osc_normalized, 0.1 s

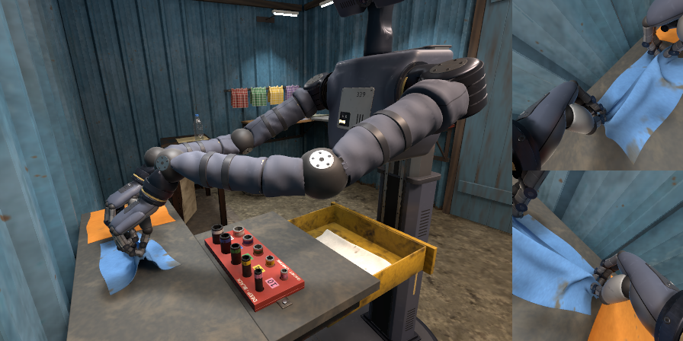R 765 -181 840, 14 2 -99, 94 31 14, 0, tips 16 42 122, 23 60 124, 6 55 124, -10 43 56, -22 41 51. L 724 2 864, 0 0 -100, -100 5 0, 0, tips 18 -38 124, 23 -50 126, 5 -38 120, -10 -43 56, -22 -42 51. Base. Camera 656 609 1207, -35 -89 -29, -93 38 -5

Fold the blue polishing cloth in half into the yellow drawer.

[0.014, 0.003, -0.021, 0.000, -0.026, 0.000, 1.00, 0.000, 0.000, 0.000, 0.000, 0.000, 0.000, 0.000, 0.000, 0.000, 0.000, 0.000, 0.000, 0.000, 0.000, 0.000, -0.002, 0.001, -0.005, 0.000, 0.000, 0.000, 1.00, 0.000, 0.000, 0.000, 0.000, 0.000, 0.000, 0.000, 0.000, 0.000, 0.000, 0.000, 0.000, 0.000, 0.000, 0.000, 0.000, 0.000, 0.000]
